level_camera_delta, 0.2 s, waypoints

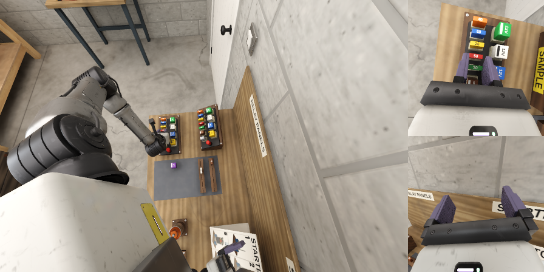R 117 514 -166, 83 -38 42, 38 -17 -91, 94. L -231 834 345, -6 71 70, 100 0 9, 28. Base. Head 56 69. Camera 907, 0 93 36, 100 0 0

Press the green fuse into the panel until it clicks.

L500502499500500500494 B500500500 E499500
